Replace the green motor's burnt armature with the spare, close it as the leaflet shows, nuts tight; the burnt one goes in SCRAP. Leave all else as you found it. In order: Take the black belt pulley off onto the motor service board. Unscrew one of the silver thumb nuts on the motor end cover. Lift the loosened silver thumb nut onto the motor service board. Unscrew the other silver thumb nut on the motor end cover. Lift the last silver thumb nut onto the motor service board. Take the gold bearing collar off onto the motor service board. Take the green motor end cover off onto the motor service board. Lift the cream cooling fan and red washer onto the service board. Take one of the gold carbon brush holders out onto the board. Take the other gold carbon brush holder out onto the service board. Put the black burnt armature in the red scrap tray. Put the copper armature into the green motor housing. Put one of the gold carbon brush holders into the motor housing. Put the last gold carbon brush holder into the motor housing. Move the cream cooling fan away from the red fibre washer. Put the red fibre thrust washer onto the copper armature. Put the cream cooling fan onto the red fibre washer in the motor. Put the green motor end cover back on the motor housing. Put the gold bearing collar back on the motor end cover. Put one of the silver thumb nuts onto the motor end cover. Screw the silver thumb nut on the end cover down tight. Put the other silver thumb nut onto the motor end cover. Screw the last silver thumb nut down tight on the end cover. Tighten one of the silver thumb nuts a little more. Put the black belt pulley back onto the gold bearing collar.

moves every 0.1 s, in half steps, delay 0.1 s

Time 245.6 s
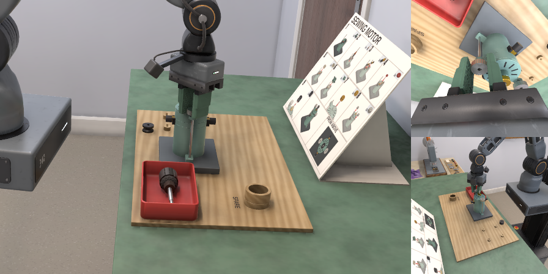C523 R508619565500600500440500580024e441517560

R500500500500518500500
R500500500500454500500
R500500500500406500500
R500500500500382500500
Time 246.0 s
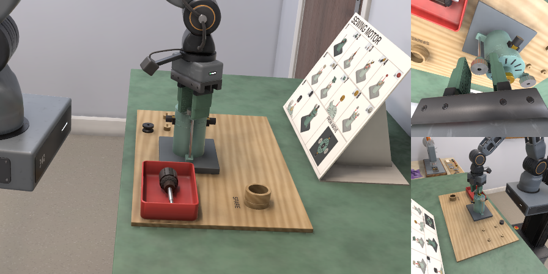C523 R508619565500600500430500572032e441517560

R500498500500378500500
R500498500500378500500
R500500500500380500500
R500500500500380500500
